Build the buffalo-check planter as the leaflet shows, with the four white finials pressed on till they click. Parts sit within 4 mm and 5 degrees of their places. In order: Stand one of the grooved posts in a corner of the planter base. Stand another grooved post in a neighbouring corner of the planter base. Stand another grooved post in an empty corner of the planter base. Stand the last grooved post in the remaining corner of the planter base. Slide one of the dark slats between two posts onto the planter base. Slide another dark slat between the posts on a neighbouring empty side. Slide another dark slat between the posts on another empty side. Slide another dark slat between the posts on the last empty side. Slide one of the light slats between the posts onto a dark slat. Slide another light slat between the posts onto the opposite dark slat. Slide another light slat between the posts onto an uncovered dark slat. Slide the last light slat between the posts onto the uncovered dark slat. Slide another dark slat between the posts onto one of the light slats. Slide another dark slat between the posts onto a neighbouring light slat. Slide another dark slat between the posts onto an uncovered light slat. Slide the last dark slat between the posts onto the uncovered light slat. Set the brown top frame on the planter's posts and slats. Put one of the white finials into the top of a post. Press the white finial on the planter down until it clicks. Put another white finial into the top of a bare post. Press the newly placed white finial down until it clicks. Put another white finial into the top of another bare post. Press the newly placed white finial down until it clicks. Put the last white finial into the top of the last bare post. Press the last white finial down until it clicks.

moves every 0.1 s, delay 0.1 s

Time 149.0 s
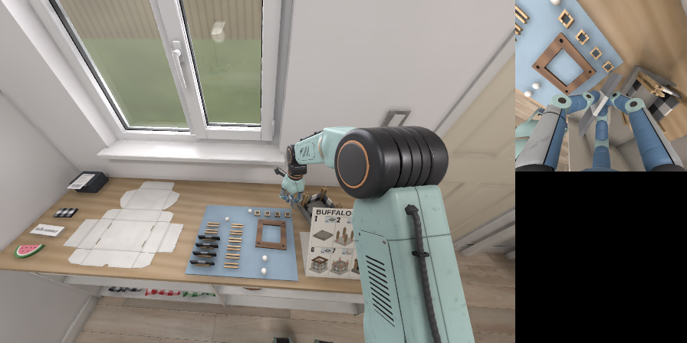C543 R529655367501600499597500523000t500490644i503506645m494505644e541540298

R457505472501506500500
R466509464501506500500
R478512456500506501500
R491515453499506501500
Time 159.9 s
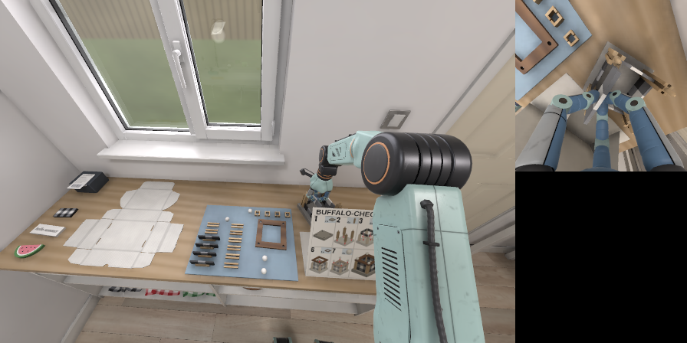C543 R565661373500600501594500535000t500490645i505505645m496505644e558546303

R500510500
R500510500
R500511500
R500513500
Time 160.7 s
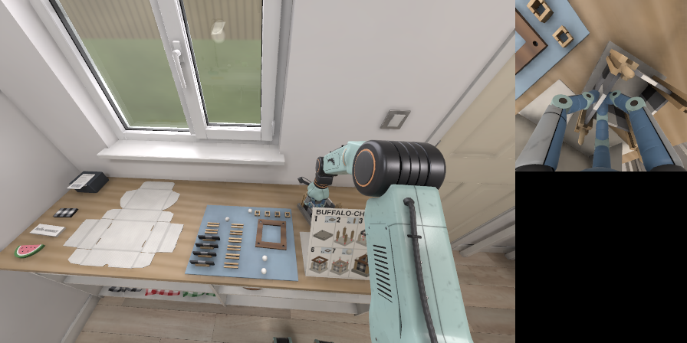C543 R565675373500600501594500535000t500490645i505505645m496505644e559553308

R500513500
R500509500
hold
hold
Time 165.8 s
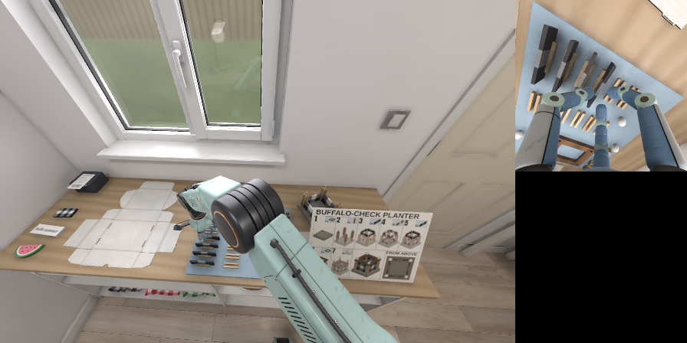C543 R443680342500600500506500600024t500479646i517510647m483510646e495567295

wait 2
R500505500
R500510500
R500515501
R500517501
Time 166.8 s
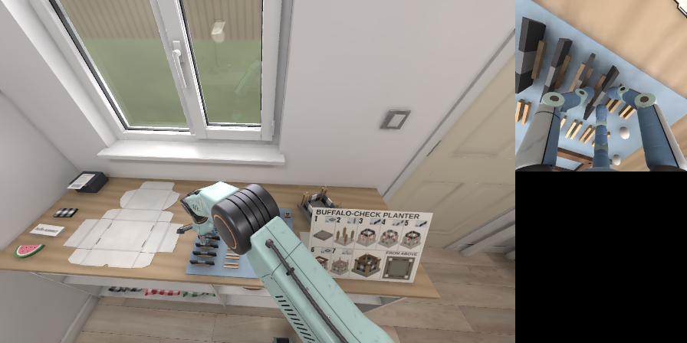C543 R443689343500600500506500600024t500479646i517510647m483510646e493573296

hold
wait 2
Rt500504500i496498500m504497500
hold
Ri496498500
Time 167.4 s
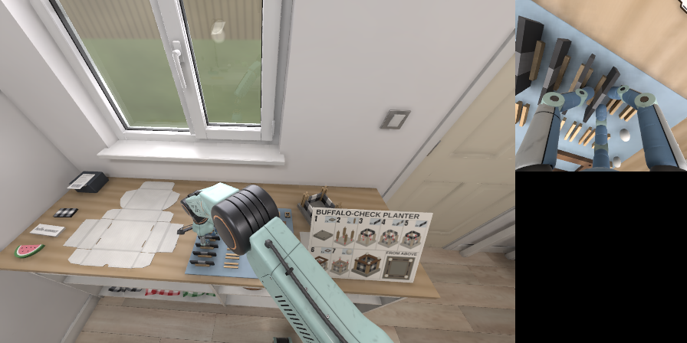C543 R443689343500600500506500600021t500481646i516509647m484509647e493573296

Rt500504501i496498500m504498500
Ri496498500m504498500
Rt500504500i496497500m504498500
Rt500506500i495497500m504497500
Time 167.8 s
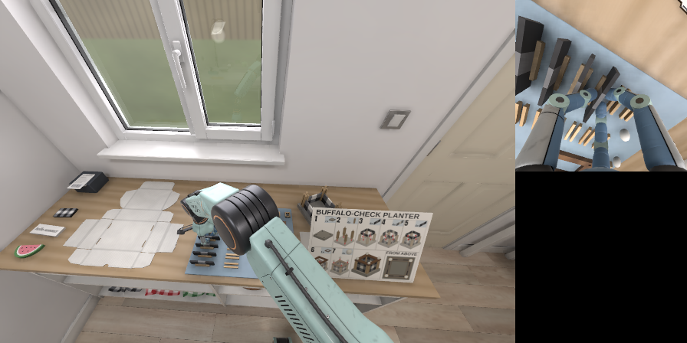C543 R443689343500600500506500600011t500486647i511507647m489507647e493573296

Rt500501500i497498500m505497500
Ri500500499
Rt500500499i501500499m506496499
Rt500511495i490493494m509494494
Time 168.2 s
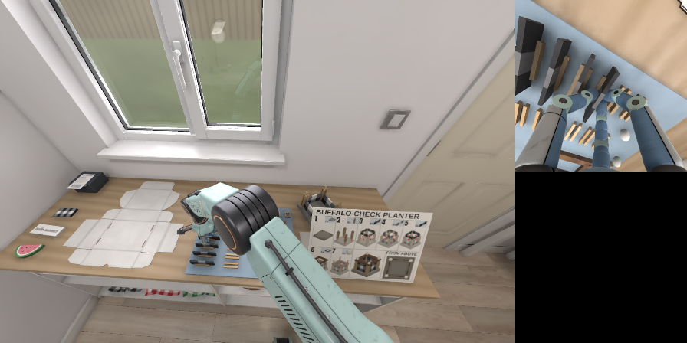C543 R443689343500600500506500600007t500486648i509506647m492505647e493573296

Rt500526485i472483478m526484477
Rt500537473i461477459m537477457
Rt500538469i460476454m538476452
Rm538476453
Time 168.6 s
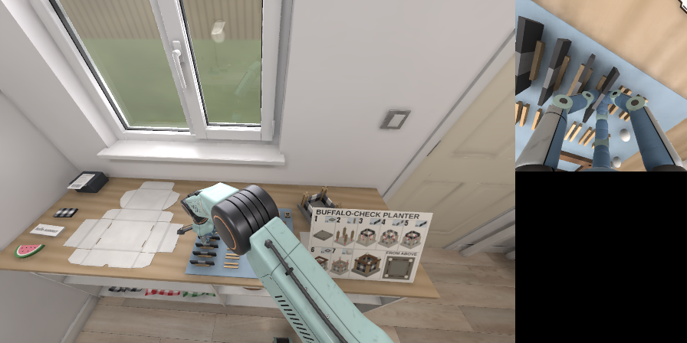C543 R443689343500600500506500600000t500489646i505505645m496505646e493573296

Ri462476455
Rt500536471
hold
hold
R501490500
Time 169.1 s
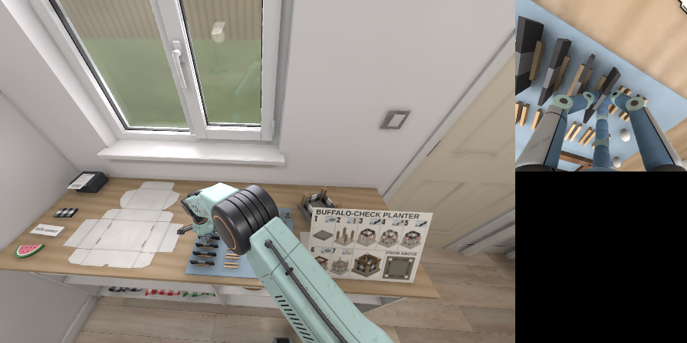C543 R443689343500600500506500600000t500490646i505505645m496505646e493573296

R505480501
R517474504500503500500
R531472509500506500500
R542474512500509500500
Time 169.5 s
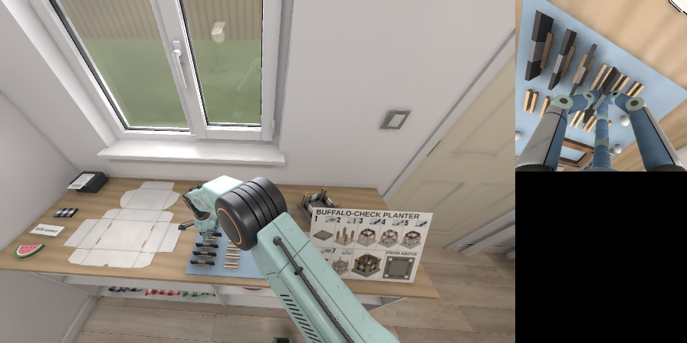C543 R450679345500600500510500600000t500490646i505505645m496505646e499563296

R548477513500511500500
R550480514499512500500
R550482514499512500500
R551485515500512499500
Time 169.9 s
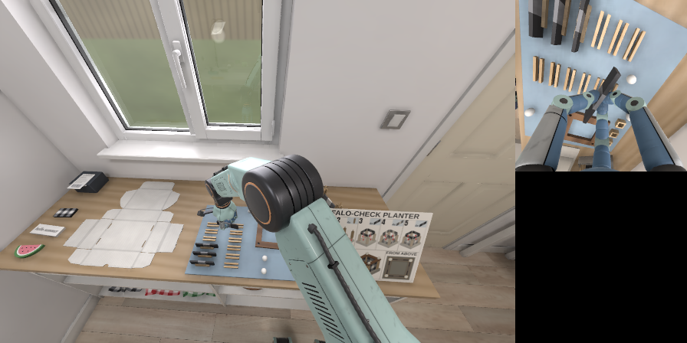C543 R471670350499600500527500596000t500490646i505505645m496505646e512552297

R552485515500512499500
R552486515500512499500
R551487514500512500500
R551489514500513500500
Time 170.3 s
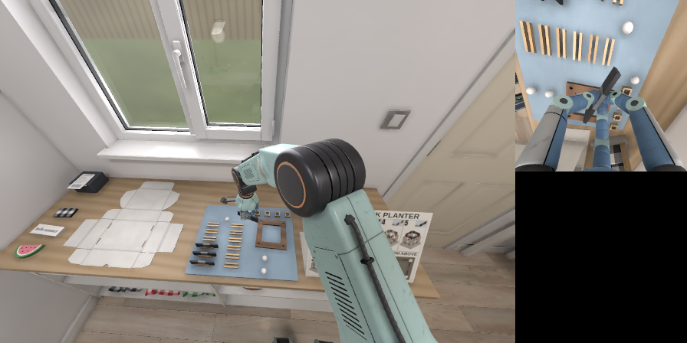C543 R493664357499600500544500590000t500490646i505505645m496505646e524545298

R552489514499513499500
R553489514499512499500
R552490515500512499500
R552490515500512499500
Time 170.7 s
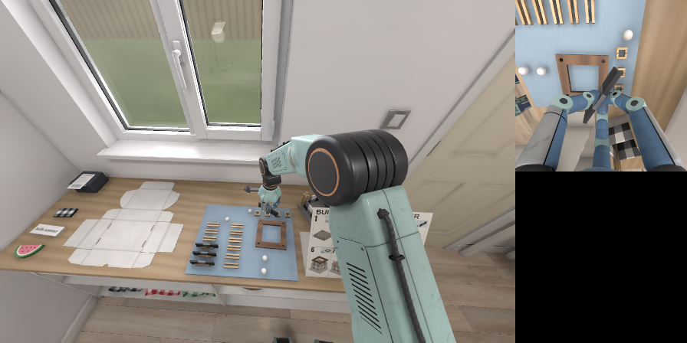C543 R516660363500600500560501580000t500490646i505505645m496505646e536542299

R552491515500512499500
R553491515500512500500
R552492514500512500500
R553492515500512499500
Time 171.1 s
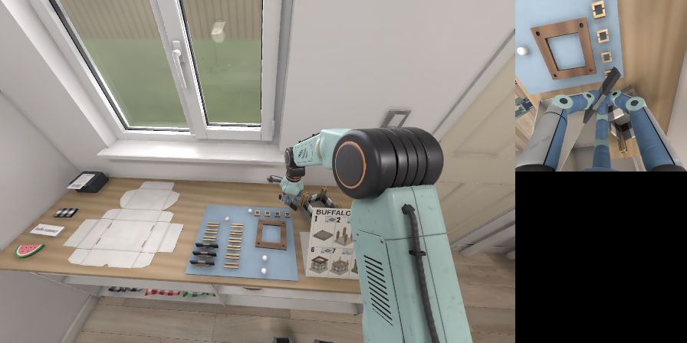C543 R539656370499600499574501568000t500490646i505505645m496505646e547541300

R553494515500512499500
R552495515500512499500
R553495515500512500500
R553495514500512500500
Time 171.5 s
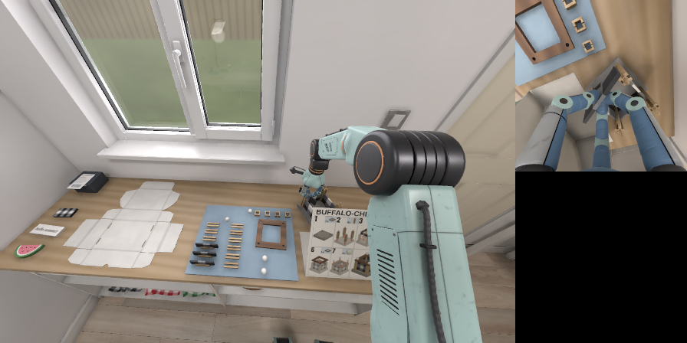C543 R562653376499600499585501553000t500490646i505505645m496505646e557545303

R552497514500512499500
R552500515500511499500
R550503514500510499500
R538507510
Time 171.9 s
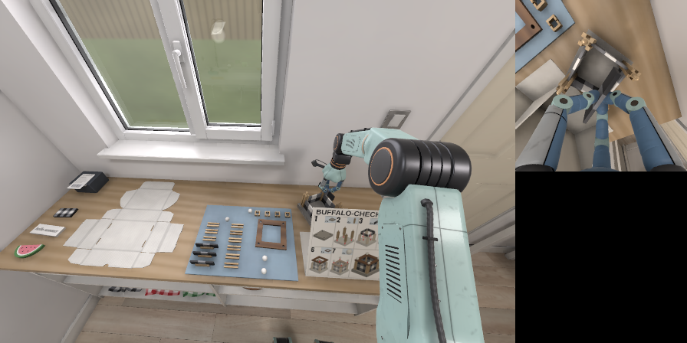C543 R584653382500600499592501538000t500490646i505505645m496505646e567552306

R525510507501502500500
R512507504
hold
R500501500500500499500
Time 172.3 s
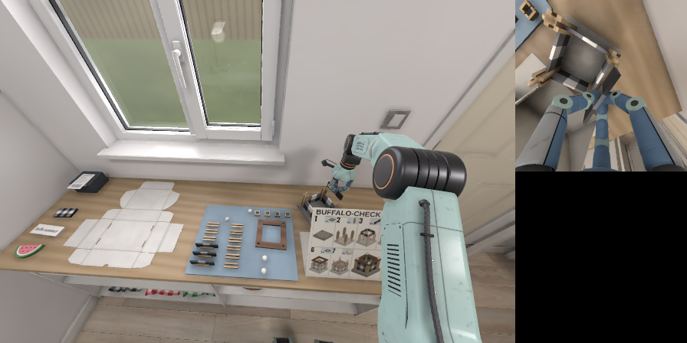C543 R591656384499600500593501537000t500490646i505505645m496505646e571556308

hold
R499500500
hold
hold
hold
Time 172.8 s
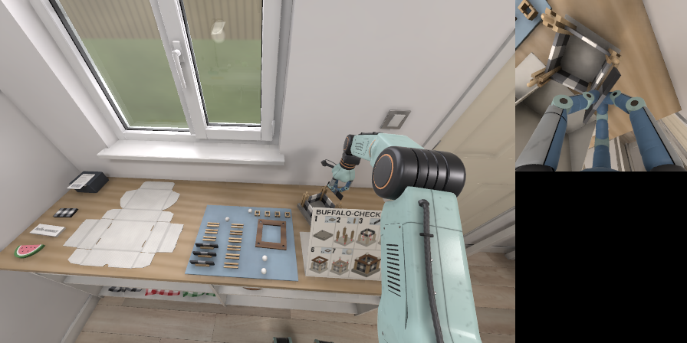C543 R591656384500600499593500537000t500490646i505505645m496505646e571556308

R500507500
R500513500501500501500
R500515500
R500512500
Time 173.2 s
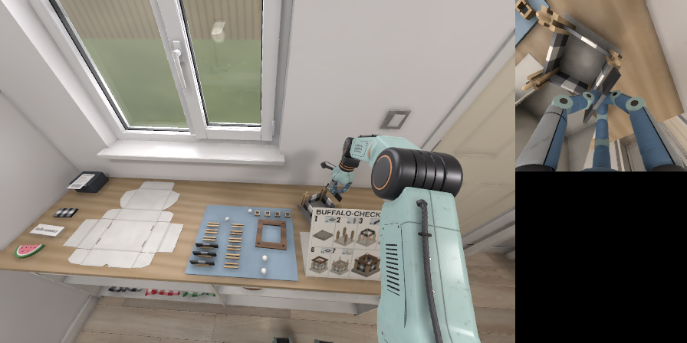C543 R591660384499600500593501537000t500490646i505505645m496505646e571558309

R500511500
R500510500
R500511500
R500511500
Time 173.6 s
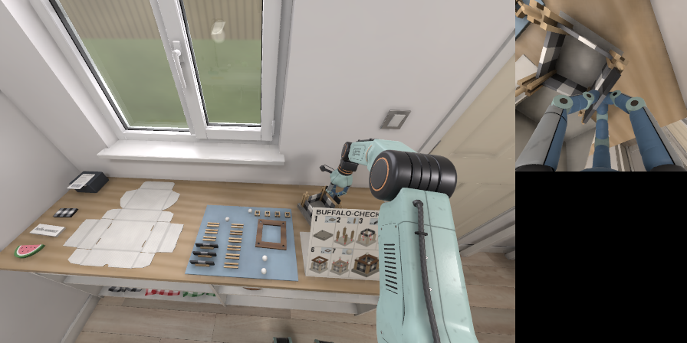C543 R591665384499600500593501537000t500490646i505505645m496505646e572560310

R500512500
R500512500
R500510501
R500507501
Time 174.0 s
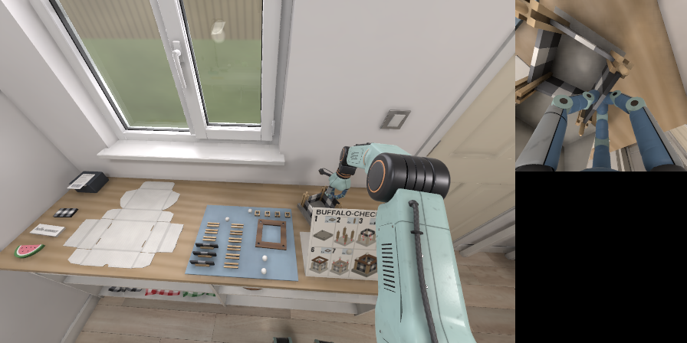C543 R591670384499600500593501537000t500490646i505505645m496505646e572563311

R499504500
hold
hold
hold
Rt500520488i477485481m523485480
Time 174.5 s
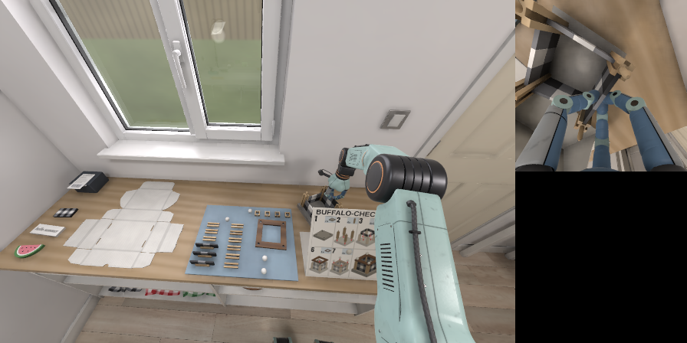C543 R591671384499600500593501537000t500490646i505505645m496505646e572564312

Rt500500501i499500500m501500500
Rt500498500i502501500m498501500
Rt500496500i503502500m497502500
Rt500491499i508503500m491504500
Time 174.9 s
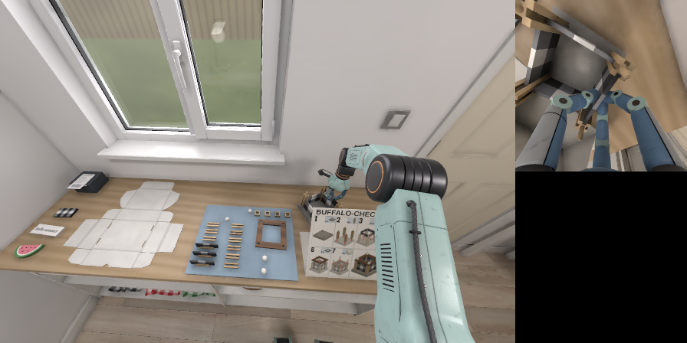C543 R591671384499600500593501537006t500486647i507507645m493507646e572564312

Rt500490499i509503500m491504500
Rt500495500i508503501m492503500
hold
Rt500502500
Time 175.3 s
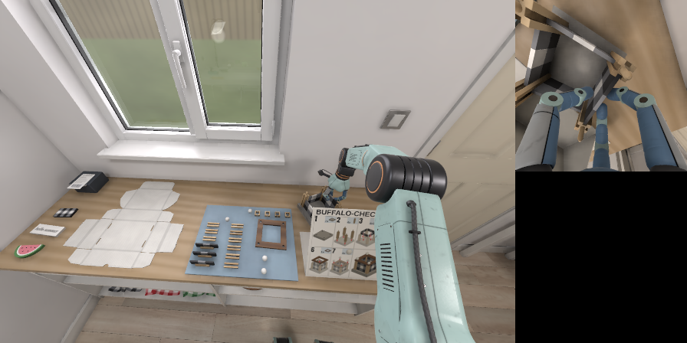C543 R591671384499600500593501537023t500479646i516510646m484510646e572564312

Rt500501500
Ri501500500m499500500
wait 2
R500489500
R500477500
R499470499
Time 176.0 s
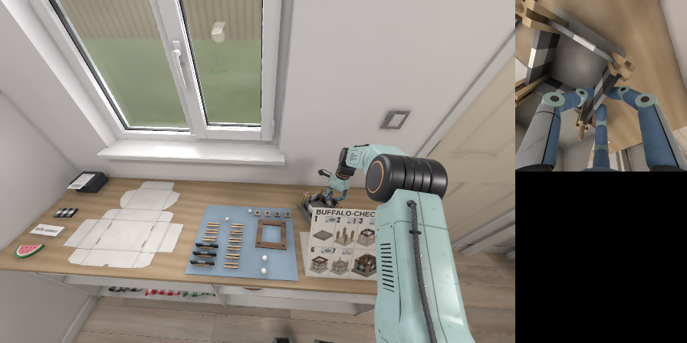C543 R591668384499600500593501537024t500480646i517510646m483510646e572561310

R495470497
R481475493500497500500
R466483489500495500500
R455491485499492500500
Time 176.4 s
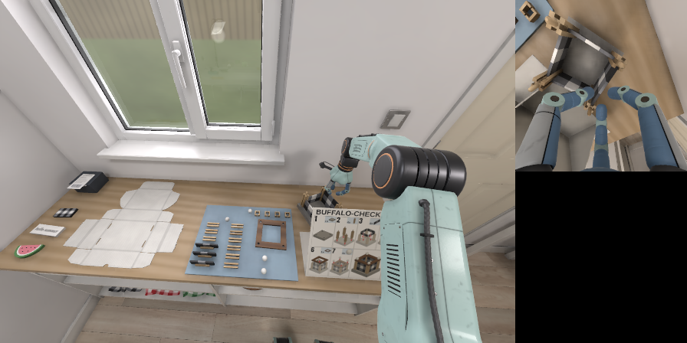C543 R585656382499600501592500539024t500480646i517510646m483510646e567552306

R449497483499489500500
R447501483500487500500
R447503483500487500500
R448505483500488500500
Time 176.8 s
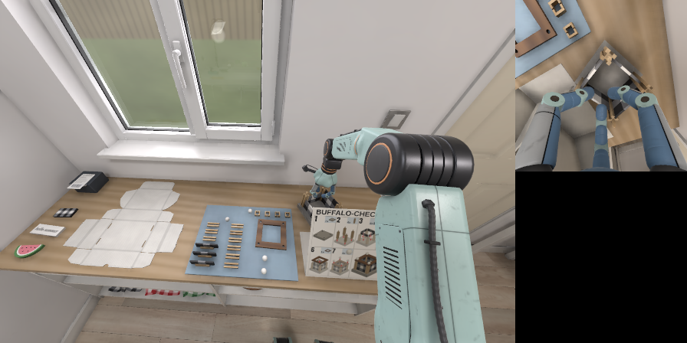C543 R563655375500600501584500554024t500480646i517510646m483510646e556544302

R449506482500488500500
R448506482499488500500
R447507482499488501500
R448508483500488501500
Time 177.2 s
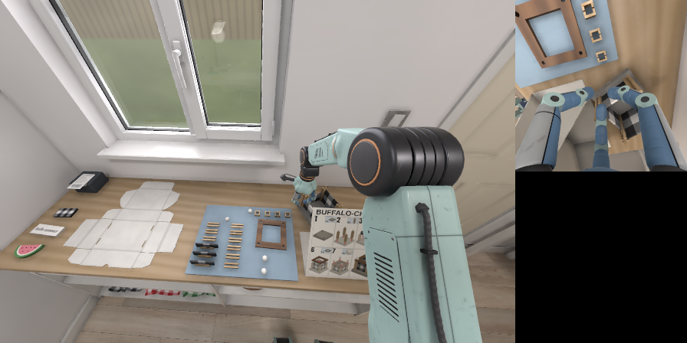C543 R541658367500600500573500568024t500480646i517510646m483510646e546540299

R449509483500487500500
R448509483500487500500
R448510482500488501500
R448510483500488501500
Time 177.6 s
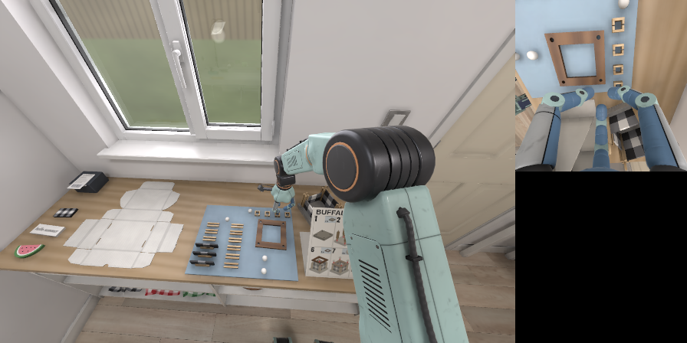C543 R518661360500600500559499581024t500480646i517510646m483510646e535540297

R449510483499488500500
R448510483500488500500
R448511482500488501500
R449511482500487501500
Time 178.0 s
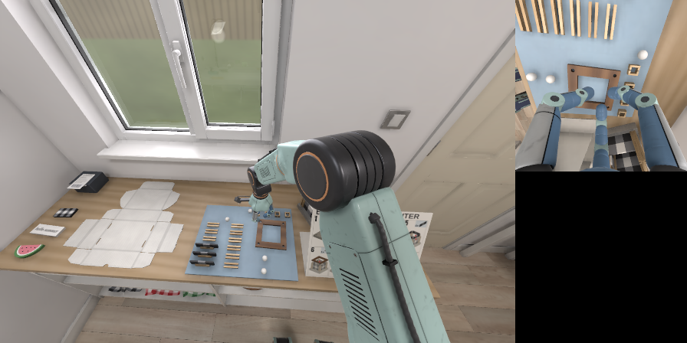C543 R496666352500600500543499590024t500480646i517510646m483510646e524543296

R450511483500487500500
R449512483500488500500
R449513483500488501500
R449513483500488501500
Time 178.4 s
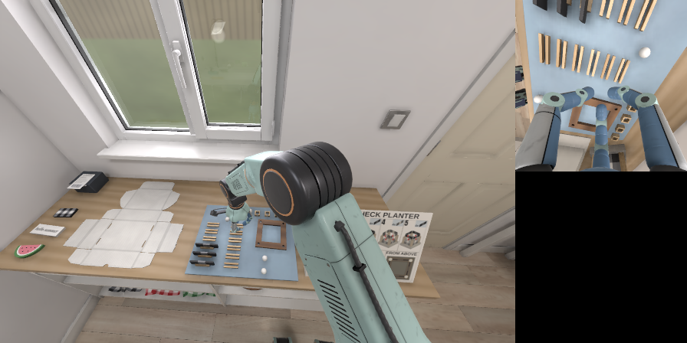C543 R474671344501600500526500597024t500480646i517510646m483510646e511549295

R449512483500488501500
R450513483500489500500
R453514484500491500500
R462513487500494501500
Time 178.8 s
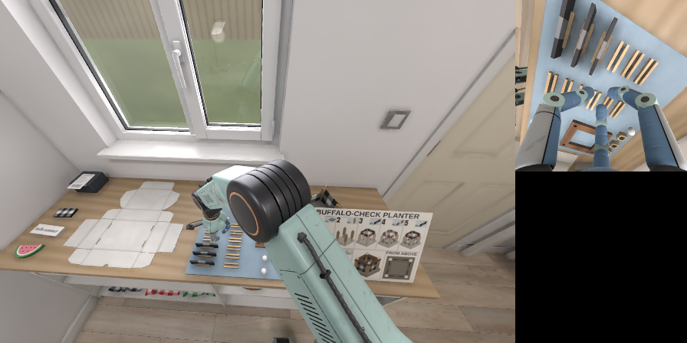C543 R452677337501600500509500600024t500480646i517510646m483510646e498558292

R474510491
R487506495
hold
R500500500
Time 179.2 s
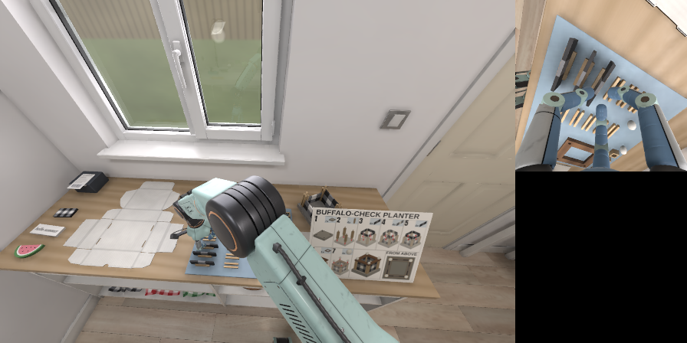C543 R442680334500600500505500600024t500480646i517510646m483510646e494562291

hold
hold
R500505500
R500511500
R500515500
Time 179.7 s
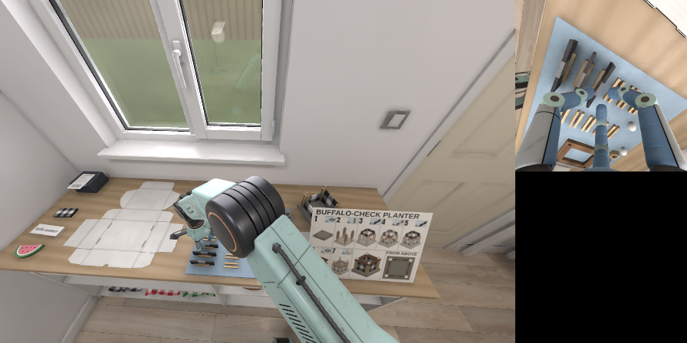C543 R442682334500600500505500600024t500480646i517510646m483510646e493563291

R500517500
R500516500
R500512500500501500500
R500506500
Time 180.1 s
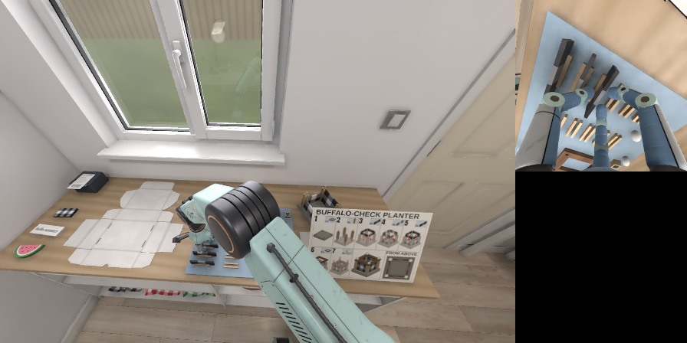C543 R442688334500600500505500600024t500480646i517510646m483510646e492567293

R500502500500500500500
hold
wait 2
Rt500504500i497498500m503497500
hold
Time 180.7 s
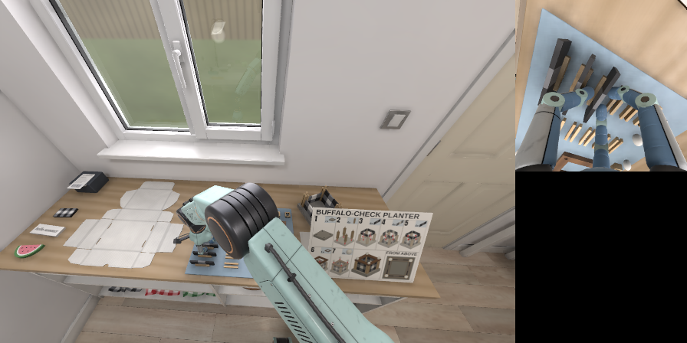C543 R442690334500600500506500600023t500480646i517510646m483510646e492568293

Rt500504500i497498500m504498500
Rt500504500i496498500m504498500
Rt500504500i497498500m504498500
Rt500504500i496498500m504498500
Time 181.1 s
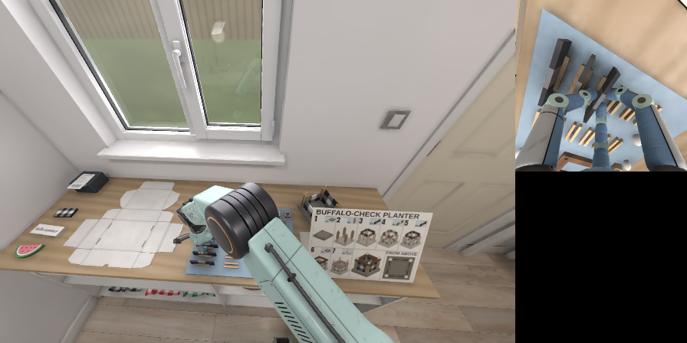C543 R442689334500600500506500600013t500486646i512508646m488507646e492568293

Rt500504500i496498500m504498500
Rt500499500i496497500m500499500
Ri496497500m499500500
Ri496496500
